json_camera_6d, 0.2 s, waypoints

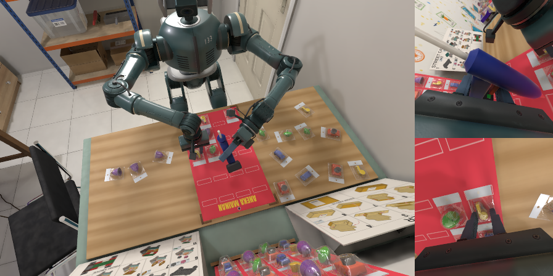R -45 58 894, 6 50 86, -97 25 -8, 27. L 54 68 733, -66 75 3, 7 3 100, 44. Base. Camera 1661, -5 -51 -86
{"right": {"position": [-0.045, 0.058, 0.894], "rotation": [0.252, 0.828, -0.501, -0.966, 0.246, -0.081], "gripper": 0.027}, "left": {"position": [0.054, 0.068, 0.733], "rotation": [-0.748, -0.659, 0.077, 0.074, 0.032, 0.997], "gripper": 0.044}, "base": [0.000, 0.000, 0.000]}

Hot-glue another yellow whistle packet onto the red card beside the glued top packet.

{"right": {"position": [-0.045, 0.059, 0.896], "rotation": [0.244, 0.830, -0.502, -0.968, 0.238, -0.076], "gripper": 0.043}, "left": {"position": [0.054, 0.068, 0.733], "rotation": [-0.747, -0.660, 0.077, 0.076, 0.030, 0.997], "gripper": 0.041}, "base": [0.000, 0.000, 0.000]}
